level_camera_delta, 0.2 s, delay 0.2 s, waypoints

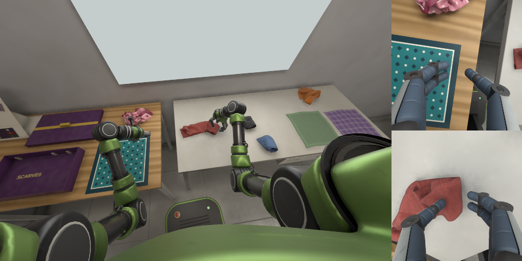R 144 746 509, -2 100 1, 87 2 -49, 40, tips 0 -29 146, 12 28 147, -12 28 147. L -306 657 386, -8 92 38, 98 0 20, 30, tips 0 24 145, 12 -23 146, -12 -23 147. Base. Head -11 57. Camera 1589, 0 84 54, 100 0 0

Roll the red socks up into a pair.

R496518502499500499500t500500500i500500500m500500500 L500500500500500500501t500500500i500500500m500500500
